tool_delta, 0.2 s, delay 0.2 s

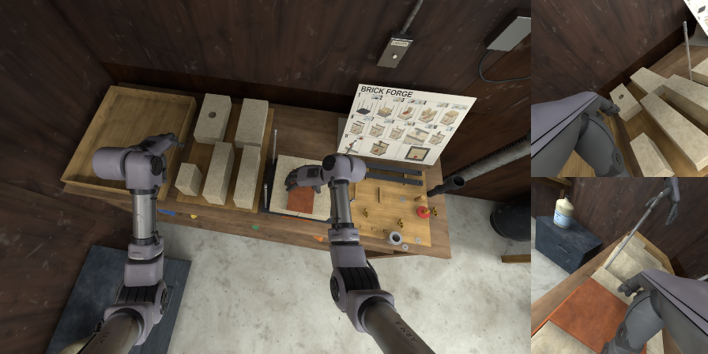R 141 818 275, 0 100 0, -99 -1 17, 96, tips 15 -11 123, 26 103 125, 5 106 125, -16 106 122, -38 96 106. L -296 663 316, 1 100 -1, -18 0 -98, 96, tips 15 20 119, 26 -110 123, 5 -114 121, -17 -113 118, -41 -107 100. Base. Head 0 68. Camera 934, 0 93 37, 100 0 0

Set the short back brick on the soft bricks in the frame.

R487487415500500511499t500499499i500503499m500501500r500500500l499505498 L495493587501499497500t500500500i500496498m500500500r500499500l499497497 B500500500
